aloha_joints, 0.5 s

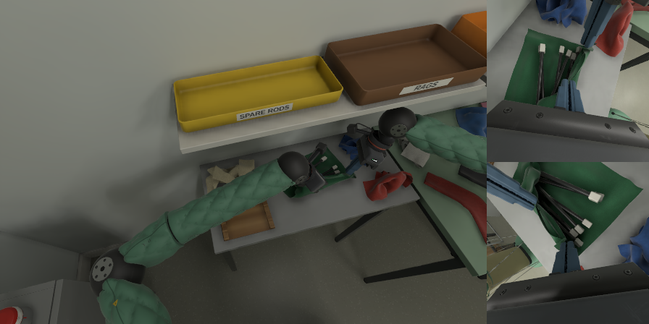R joints 81 54 -76 109 104 -85 -7, 720 -208 64, -11 35 -93, 87 -42 -26, 2. L joints 78 33 -77 112 83 -59 3, 716 -97 63, 13 -63 -77, -96 -26 5, 2. Torso joints 452. Base. Camera 417 211 748, 52 -9 -85, -21 -98 -3
[1.363, 0.579, -1.348, 1.955, 1.456, -1.034, 0.052, 0.02, 1.417, 0.942, -1.329, 1.904, 1.812, -1.483, -0.126, 0.02, 0.452, 0.000, 0.000, 0.000]

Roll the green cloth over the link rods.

[1.360, 0.572, -1.332, 1.899, 1.571, -1.071, -0.045, 0.00, 1.396, 0.932, -1.313, 1.829, 1.898, -1.448, 0.128, 0.00, 0.452, 0.000, 0.000, 0.000]
